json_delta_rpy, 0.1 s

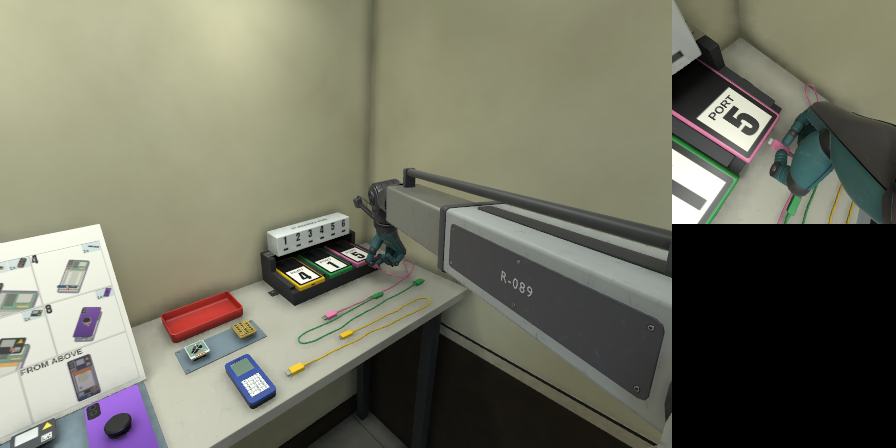R 788 -144 798, 4 44 -90, 29 -87 -41, 0, tips 19 35 105, 19 57 104, 7 34 77, -9 30 70, -18 31 62. Base. Camera 54 288 1253, 86 -37 -36, -40 -92 -1

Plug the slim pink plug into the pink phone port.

{"arm": {"position": {"x": 0.5, "y": 0.0, "z": 0.1}, "rotation": {"roll": 0.2, "pitch": 0.1, "yaw": -0.2}}}
